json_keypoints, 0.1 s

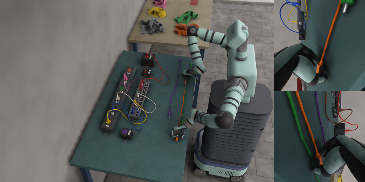R 381 -187 862, 0 -57 -82, 100 -3 2, 4, tips 14 26 91, 15 50 92, 5 36 62. L 378 451 862, 3 57 -82, -100 1 -3, 4, tips 15 -27 91, 15 -50 92, 5 -36 62. Base. Camera 310 1481 2275, 21 -69 -69, -97 -24 -5
{"right": {"points": [380.7, -118.3, 960.1, 369.1, -186.9, 861.6, 393.1, -187.5, 862.2], "thumb": [14.2, 26.2, 90.9], "index": [15.0, 49.7, 92.4], "middle": [4.8, 36.0, 61.7]}, "left": {"points": [374.3, 382.5, 960.3, 365.7, 451.1, 861.5, 389.5, 450.8, 862.1], "thumb": [14.6, -26.8, 90.8], "index": [15.0, -50.3, 92.4], "middle": [4.8, -36.1, 61.7]}, "base": [0.0, 0.0, 0.000]}

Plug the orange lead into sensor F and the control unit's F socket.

{"right": {"points": [380.8, -118.3, 964.8, 371.3, -187.1, 866.4, 391.3, -187.6, 866.8], "thumb": [15.2, 35.2, 86.0], "index": [17.0, 39.7, 86.4], "middle": [4.8, 37.0, 59.7]}, "left": {"points": [374.4, 382.4, 965.4, 367.7, 451.0, 866.6, 387.7, 450.8, 867.2], "thumb": [15.6, -34.8, 85.8], "index": [17.0, -41.3, 86.4], "middle": [4.8, -36.1, 59.7]}, "base": [0.0, -0.1, 0.000]}
